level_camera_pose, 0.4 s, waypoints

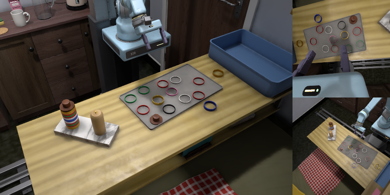R 4 522 872, 33 80 -50, -83 0 -56, 72. Base. Camera 775, -1 68 74, 100 2 0
R501630468533580450417500444072 B500500500

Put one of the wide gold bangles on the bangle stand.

R502655468529566430408500461072
